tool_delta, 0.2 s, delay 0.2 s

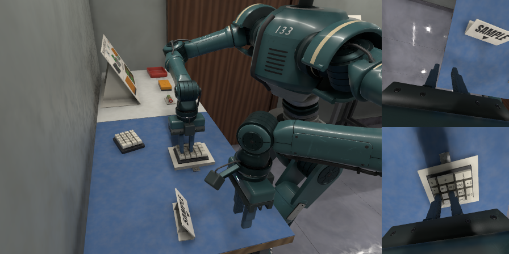R -3 494 710, 1 100 0, 97 -1 26, 21. L 122 433 377, 0 100 0, -26 0 97, 30. Base. Camera 540, 1 50 87, 100 -3 0

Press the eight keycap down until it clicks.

R500500495500500500479 B500500500
